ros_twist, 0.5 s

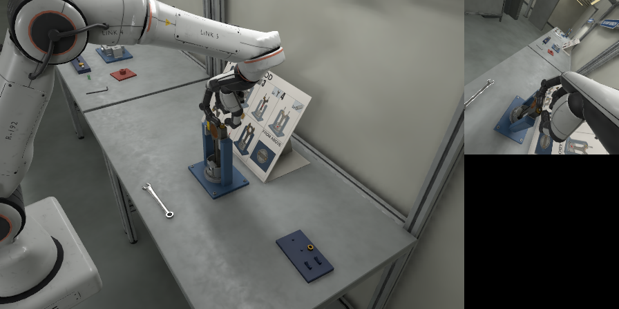R 636 48 215, 1 0 -100, 11 99 0, 0, tips 13 55 154, 37 75 156, 9 63 102, -14 59 90, -31 57 82. Base. Camera 127 -633 778, 49 62 -62, 78 -62 0

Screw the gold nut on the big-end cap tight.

twist: {linear: {x: 0.000, y: 0.000, z: 0.000}, angular: {x: 0.00, y: 0.00, z: 0.00}}
gripper: {position: 0.000}
thumb: {thumb_x: 0.011, thumb_y: -0.001, thumb_z: -0.002}
index: {index_x: -0.006, index_y: -0.001, index_z: 0.000}
middle: {middle_x: 0.000, middle_y: 0.000, middle_z: 0.000}
ring: {ring_x: 0.000, ring_y: 0.000, ring_z: 0.000}
little: {little_x: 0.000, little_y: 0.000, little_z: 0.000}
cmd_vel: {linear: {x: 0.000, y: 0.000}, angular: {z: 0.000}}
